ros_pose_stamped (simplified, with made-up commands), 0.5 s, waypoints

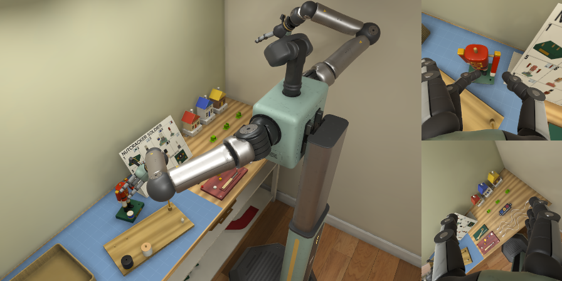R 401 -482 629, 63 -11 -77, -58 -73 -36, 126, tips 0 -75 145, 23 74 147, 0 74 147, -23 74 147. L 626 376 215, 65 21 -73, 32 -95 1, 39, tips 0 29 145, 23 -99 132, 0 -28 146, -23 -99 132. Base. Camera -367 1024 1366, 48 -60 -64, -80 -60 -4
right_pose: {position: {x: 0.4010, y: -0.4820, z: 0.6295}, orientation: {x: -0.869, y: 0.360, z: -0.333, w: 0.072}}
right_gripper: {position: 0.1261}
right_thumb: {thumb_x: 0.0000, thumb_y: -0.0753, thumb_z: 0.1451}
right_index: {index_x: 0.0230, index_y: 0.0736, index_z: 0.1467}
right_middle: {middle_x: 0.0000, middle_y: 0.0736, middle_z: 0.1467}
right_ring: {ring_x: -0.0230, ring_y: 0.0736, ring_z: 0.1467}
left_pose: {position: {x: 0.6263, y: 0.3764, z: 0.2152}, orientation: {x: -0.917, y: -0.154, z: -0.364, w: 0.053}}
left_gripper: {position: 0.0386}
left_thumb: {thumb_x: 0.0000, thumb_y: 0.0287, thumb_z: 0.1445}
left_index: {index_x: 0.0230, index_y: -0.0989, index_z: 0.1324}
left_middle: {middle_x: 0.0000, middle_y: -0.0276, middle_z: 0.1464}
left_ring: {ring_x: -0.0230, ring_y: -0.0990, ring_z: 0.1325}
base: {forward: 0.0000, left: 0.0000, turn_left: 0.000}

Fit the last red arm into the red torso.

right_pose: {position: {x: 0.4018, y: -0.4815, z: 0.6294}, orientation: {x: -0.869, y: 0.360, z: -0.333, w: 0.072}}
left_pose: {position: {x: 0.6643, y: 0.4205, z: 0.2179}, orientation: {x: -0.935, y: -0.140, z: -0.322, w: 0.044}}
left_gripper: {position: 0.0807}
left_thumb: {thumb_x: 0.0000, thumb_y: 0.0515, thumb_z: 0.1446}
left_index: {index_x: 0.0230, index_y: -0.1029, index_z: 0.1287}
left_middle: {middle_x: 0.0000, middle_y: -0.0496, middle_z: 0.1465}
left_ring: {ring_x: -0.0230, ring_y: -0.1020, ring_z: 0.1303}
base: {forward: -0.0001, left: 0.0000, turn_left: 0.000}
